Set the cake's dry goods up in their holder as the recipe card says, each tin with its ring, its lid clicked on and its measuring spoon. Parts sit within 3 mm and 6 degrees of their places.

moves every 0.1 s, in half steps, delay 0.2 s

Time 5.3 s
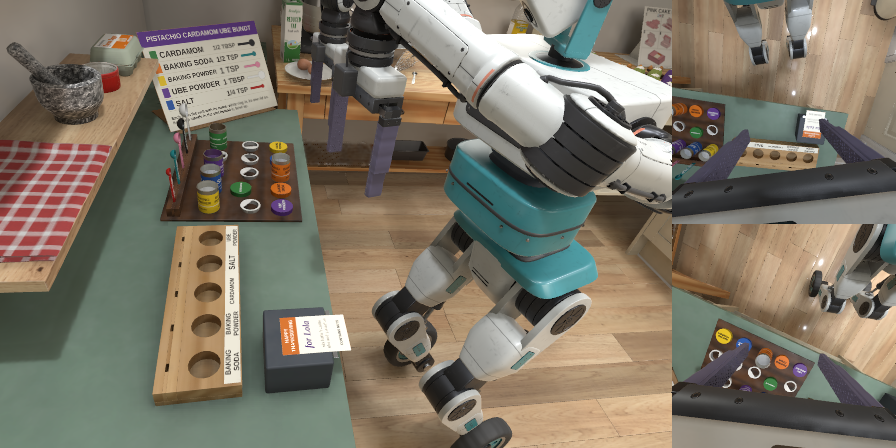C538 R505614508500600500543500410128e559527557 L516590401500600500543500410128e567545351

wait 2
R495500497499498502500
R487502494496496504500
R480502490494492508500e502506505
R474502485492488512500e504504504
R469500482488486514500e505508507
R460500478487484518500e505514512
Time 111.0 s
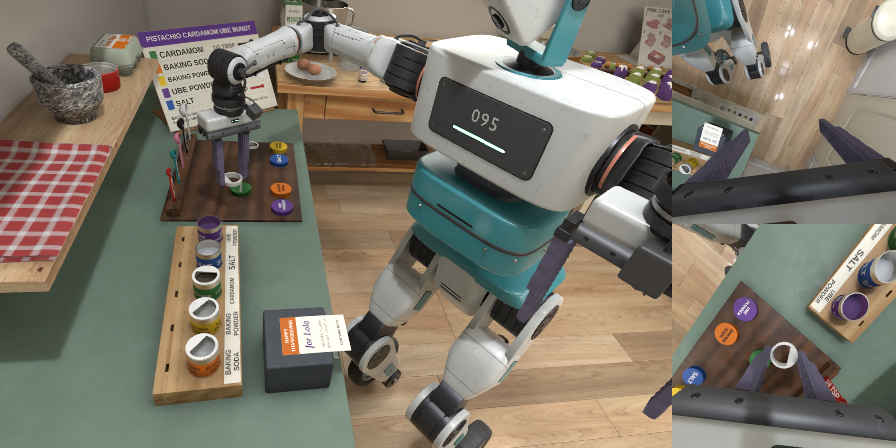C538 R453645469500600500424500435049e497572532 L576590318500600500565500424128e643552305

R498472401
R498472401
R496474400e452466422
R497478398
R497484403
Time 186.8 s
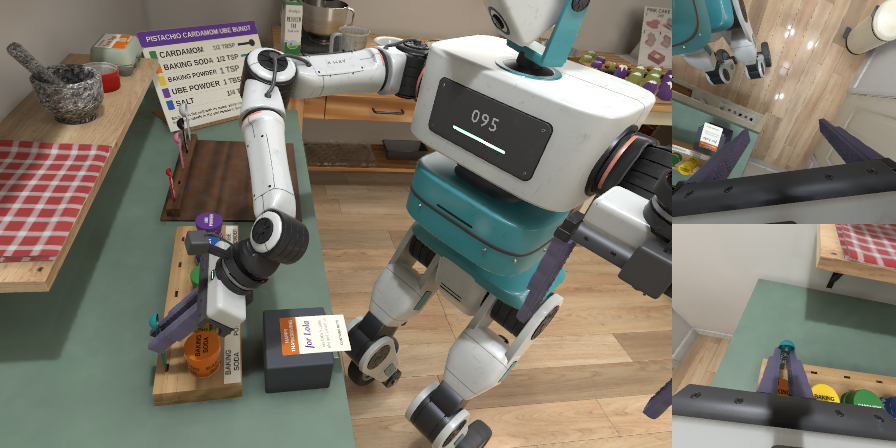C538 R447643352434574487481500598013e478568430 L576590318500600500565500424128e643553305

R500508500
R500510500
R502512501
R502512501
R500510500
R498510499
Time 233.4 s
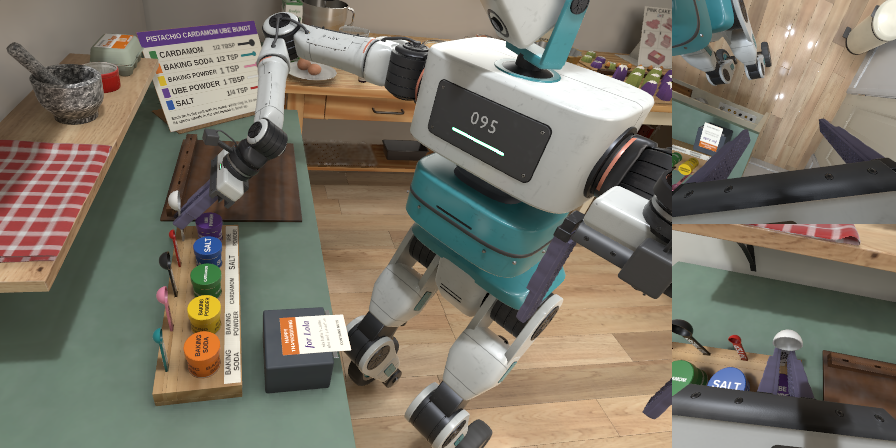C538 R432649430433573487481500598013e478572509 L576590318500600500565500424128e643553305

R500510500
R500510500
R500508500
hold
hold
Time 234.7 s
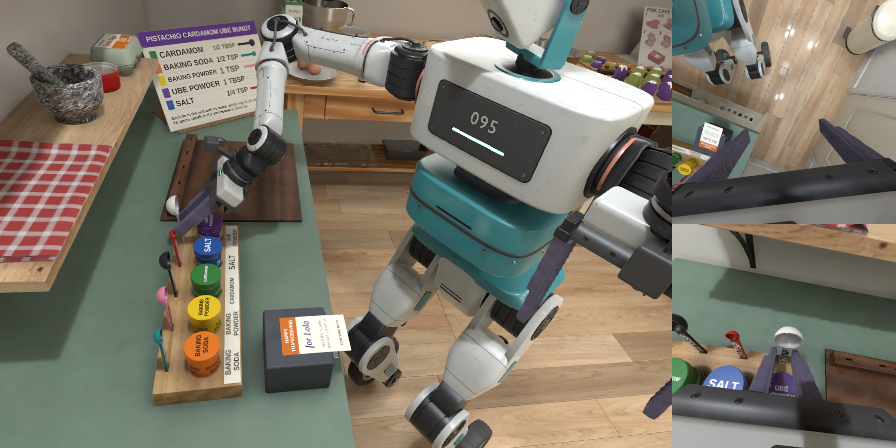C538 R432652430433573487481500598027e477573508 L576590318500600500565500424128e643553305

R518480504500500500540
R532462507500500500540
R543448508500500500540
R538438508500500500540
R527432504500500500533
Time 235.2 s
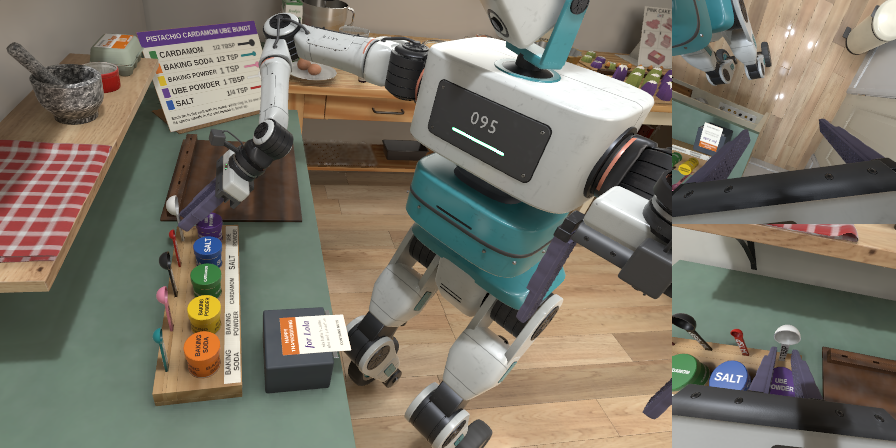C538 R436648431433573487481500598035e478572510 L576590318500600500565500424128e643553305

R519422503
R516416504e508478511 Le500500500
R514426503
R510442503
R505462503
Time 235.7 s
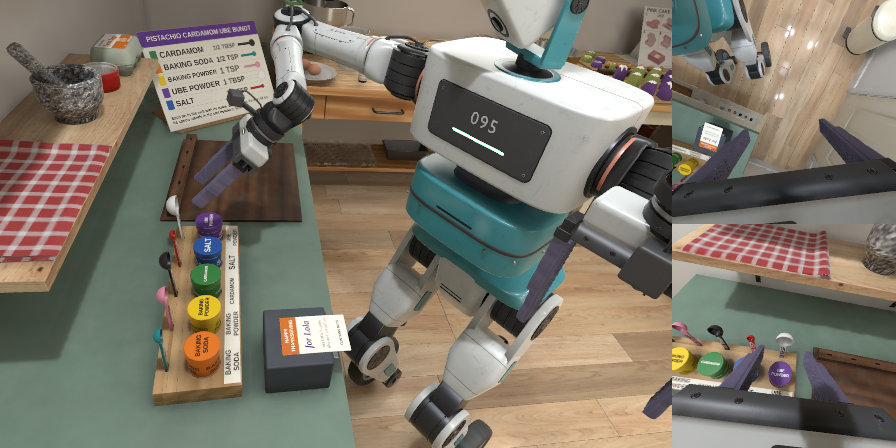C538 R444627433433573486480500598084e482568516 L576590318500600500565500424128e643553305

R503476499
R501490498
hold
hold
hold
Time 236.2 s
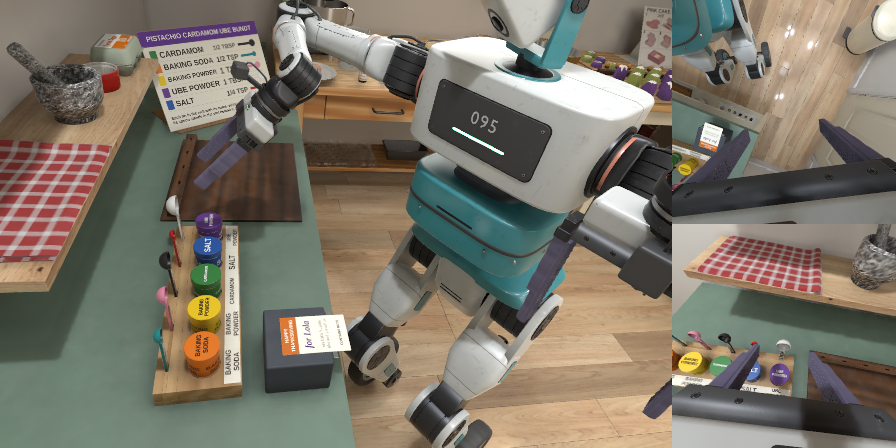C538 R446618433433573487481500598090e483566517 L576590318500600500565500424128e643553305

hold
hold
hold
hold
hold
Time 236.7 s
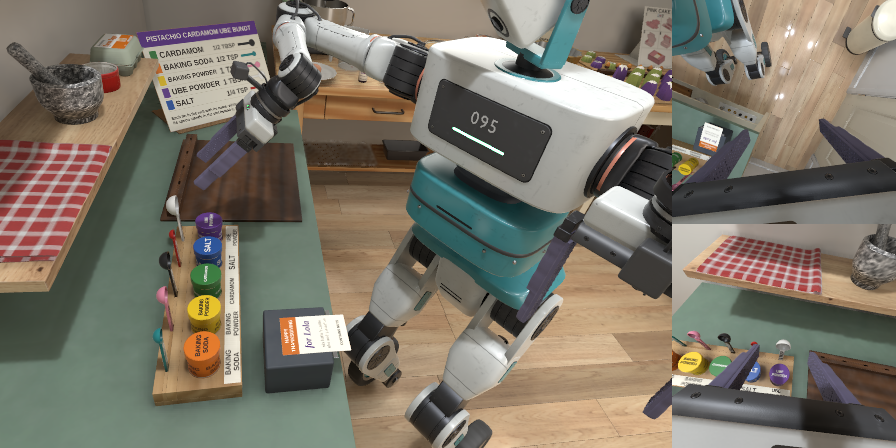C538 R446618433433573487481500598090e483566517 L576590318500600500565500424128e643553305

hold
hold
hold
hold
hold
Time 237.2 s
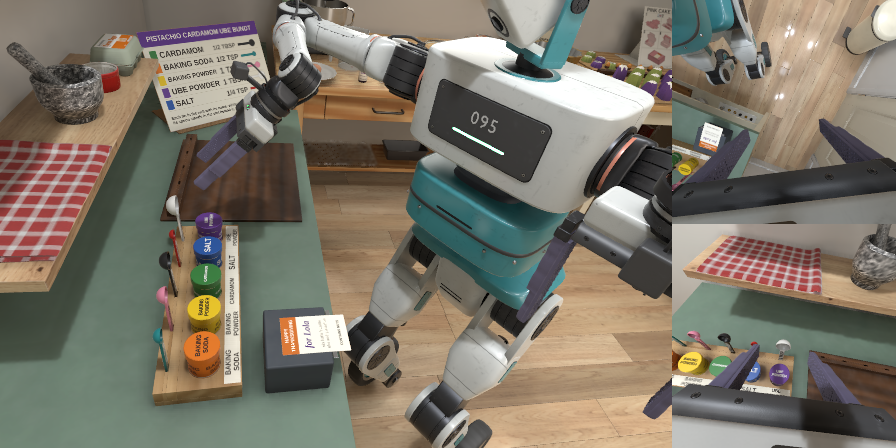C538 R446618433433573487481500598090e483566517 L576590318500600500565500424128e643553305

done
